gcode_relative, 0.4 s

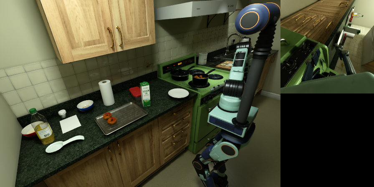R 265 -290 952, 66 64 -39, -10 59 80, 62. Base. Camera -213 993 1626, 69 -55 -46, -66 -74 -10

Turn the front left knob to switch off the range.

G91 G1 X-14.8 Y0.8 Z-37.1 A22.0 B9.9 C-17.8 S61.6
